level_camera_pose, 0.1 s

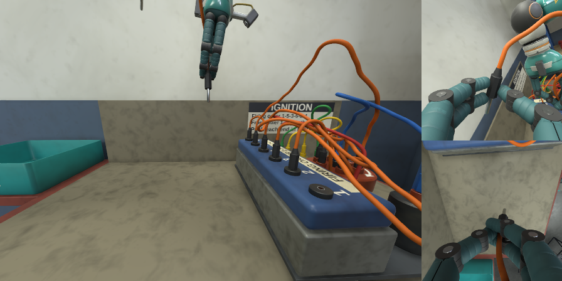R -6 -78 350, -17 98 3, 4 4 -100, 0, tips 0 -1 144, 12 1 146, -12 1 146. L -160 -254 375, 85 1 52, 43 56 -71, 9, tips 0 16 146, 12 -10 146, -12 -11 146. Base. Head -4 13. Camera 1071, 0 23 97, 100 0 0
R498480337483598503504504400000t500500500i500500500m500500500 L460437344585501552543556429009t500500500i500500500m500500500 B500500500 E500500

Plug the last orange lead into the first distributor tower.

R498481337t500520487i500485492m500482490 L460437344585501552543556429000t500491497i500507497m500508497
